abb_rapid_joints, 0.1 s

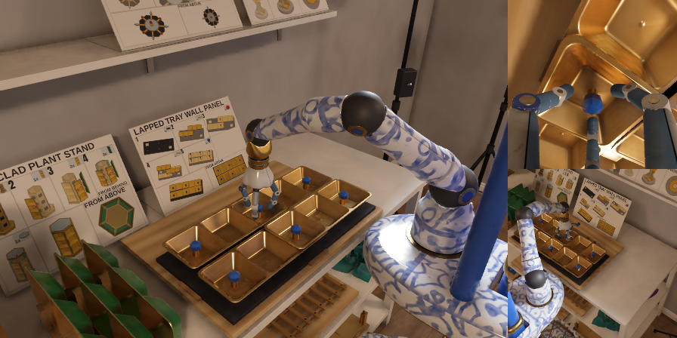R joints -59 48 -50 92 41 60 172, 516 218 78, 0 0 -100, -100 -7 0, 59, tips 0 -38 147, 33 18 147, -32 19 146. Torso joints 521. Base. Camera -181 977 810, 59 -63 -50, -72 -69 1
MoveAbsJ [-59.0,48.1,-50.2,92.3,41.2,59.7,172.5], vmax, fine, tool0;
g_MoveTo 59.0;
Set_thumb [0.0,-37.7,146.7];
Set_index [32.6,18.5,146.8];
Set_middle [-32.2,19.0,146.4];
Set_torso [521.1];
Set_base [0.0,0.0,0.0];

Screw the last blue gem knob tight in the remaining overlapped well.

MoveAbsJ [-59.4,47.1,-51.0,91.9,40.4,60.9,173.0], vmax, fine, tool0;
g_MoveTo 59.4;
Set_thumb [0.0,-37.8,146.7];
Set_index [32.9,18.4,146.8];
Set_middle [-32.3,19.2,146.3];
Set_base [0.0,0.1,0.0];
